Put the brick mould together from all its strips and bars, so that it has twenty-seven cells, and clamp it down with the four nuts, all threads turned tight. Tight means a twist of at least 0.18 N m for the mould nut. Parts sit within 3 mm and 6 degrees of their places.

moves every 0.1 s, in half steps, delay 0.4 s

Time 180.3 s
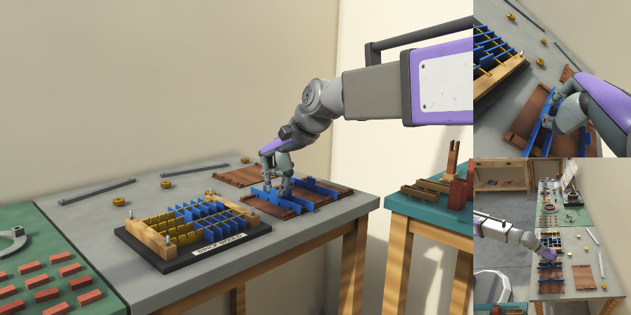C516 R519575456500600500437500577005t515529622i516564622m506534582r492530574l483531565e549520414

R501448498t501515496i502486497m500499496r500499496l501500497
R501434498m500500496r500500496
R503440500
R503456500
R500476500t501512496i500491498m500500498r500500497
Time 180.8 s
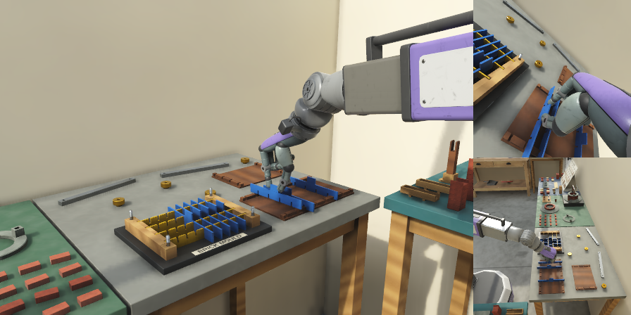C516 R519572456500600500437500577003t515530622i516564623m507532575r492529569l483531560e549518413

R500488500t501510497i500494499
Rt501508498i500496499m500501500r499501498l500500501
Rt501507498m500501502r499501500l500500503
Rt502509497i501495499m500501503
Rt502512496i501492498m500500502
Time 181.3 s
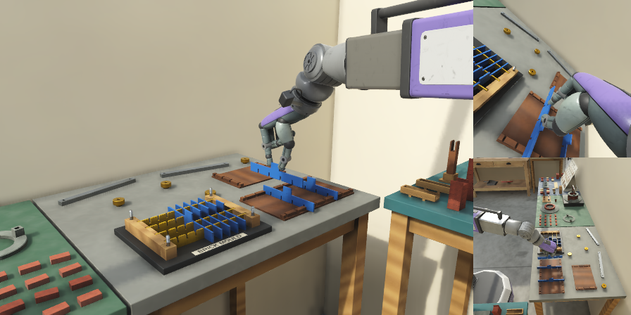C516 R519560456500600500437500577003t515529622i516563622m507532571r492528565l484531557e549508413

R501498498t502514496i502488498m500499500r500500498l501500501
R490498490t501514496i502485497m500499498r500500497l501500500
R476498479l501500499
R455498461501500498500m500500498r500500497
R435500446t501513496i502489498
